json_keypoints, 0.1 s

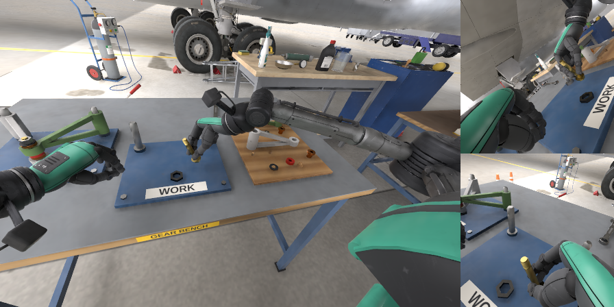R 517 -174 59, -1 48 -88, 100 -1 -1, 5, tips 15 36 124, 24 54 126, 6 57 125, -10 43 56, -22 41 51. L 532 10 56, 36 -47 -80, -48 65 -59, 0, tips 15 -41 123, 21 -51 125, 4 -50 125, -12 -51 122, -27 -53 110. Base. Head -31 30. Camera 169 -47 371, 62 -45 -64, -51 -86 11
{"right": {"points": [517.7, -232.0, 164.7, 504.6, -174.1, 59.6, 529.2, -174.3, 59.4], "thumb": [14.7, 35.6, 124.0], "index": [24.0, 53.6, 125.6], "middle": [5.7, 56.8, 124.6], "ring": [-10.2, 43.0, 56.0], "little": [-21.7, 41.4, 51.0]}, "left": {"points": [489.0, 66.8, 152.0, 527.4, 16.5, 49.6, 537.0, 3.5, 61.5], "thumb": [14.7, -41.2, 123.5], "index": [21.1, -51.2, 125.4], "middle": [4.0, -49.9, 124.5], "ring": [-12.3, -51.2, 121.7], "little": [-27.2, -52.6, 109.5]}, "base": [0.0, 0.0, 0.000], "head": [-0.543, 0.517]}

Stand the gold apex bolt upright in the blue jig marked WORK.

{"right": {"points": [517.3, -229.6, 157.6, 502.8, -157.5, 62.3, 522.8, -156.6, 62.1], "thumb": [16.3, 51.7, 118.6], "index": [22.0, 45.9, 122.5], "middle": [5.5, 49.6, 121.4], "ring": [-10.3, 43.3, 55.8], "little": [-21.3, 41.4, 51.0]}, "left": {"thumb": [15.5, -43.9, 122.6], "index": [20.8, -49.1, 124.5], "middle": [4.0, -49.7, 124.4], "ring": [-12.3, -51.1, 121.7], "little": [-27.1, -52.5, 109.5]}}
